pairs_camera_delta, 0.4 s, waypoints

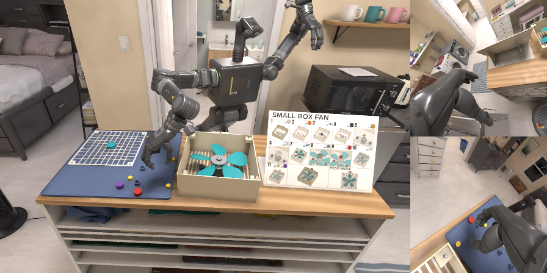R -160 94 768, -2 83 55, -94 17 -31, 39, tips 15 20 124, 24 73 125, 6 74 125, -10 40 66, -21 39 59. L 499 -456 1088, -3 84 55, -39 -51 76, 96, tips 15 12 123, 21 -106 124, 4 -106 125, -13 -107 122, -28 -104 102. Base. Camera 640, 3 -84 -55

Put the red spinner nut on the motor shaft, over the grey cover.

R: position x=-88 y=+82 z=+30 rotation rx=-0.8 ry=+9.2 rz=+6.4 grip=+1 thumb thumb_x=+0 thumb_y=+0 thumb_z=+0 index index_x=+0 index_y=+0 index_z=+0 middle middle_x=+0 middle_y=+0 middle_z=+0 ring ring_x=+0 ring_y=+0 ring_z=+0 little little_x=+0 little_y=+0 little_z=-1 | L: position x=+0 y=+0 z=+0 rotation rx=+0.1 ry=+0.0 rz=-0.1 | base forward=+0 left=+0 turn_left=+0.0
